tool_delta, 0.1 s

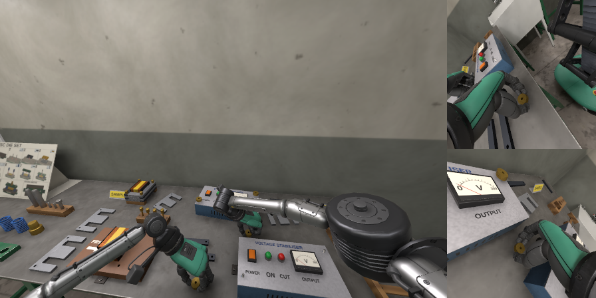R 95 526 424, 1 100 0, 95 0 30, 22, tips 15 27 125, 24 63 125, 6 66 126, -10 40 66, -21 39 60. L -87 527 256, -1 100 1, -98 -1 21, 22, tips 15 -28 125, 24 -63 126, 6 -67 125, -10 -40 66, -21 -39 60. Base. Camera 543, 0 38 93, 100 1 0

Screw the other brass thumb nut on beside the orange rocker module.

R500500500500500500483t501511497i499498499m500494498r500500498l500501498 L500500500500500500483t501489497i500502499m500505499r500500498l500500498 B500500500
